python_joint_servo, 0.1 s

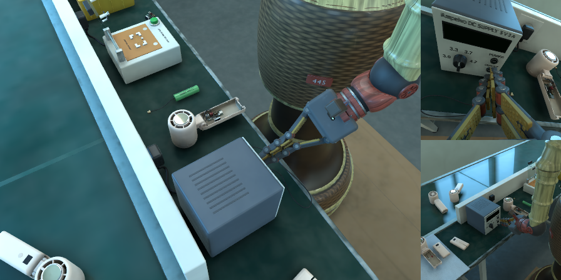R joints -21 7 80 91 78 -57 154, 448 -80 58, 47 -69 -54, -63 -70 34, 0. Torso joints 250. Camera 823 -65 656, -53 -19 -82, -28 96 -4
arm.servo_j([-0.374, 0.125, 1.401, 1.590, 1.360, -0.994, 2.694])
arm.gripper.move(0.000)
torso.move(0.250)

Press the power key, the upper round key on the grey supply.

arm.servo_j([-0.373, 0.126, 1.400, 1.587, 1.361, -0.995, 2.693])
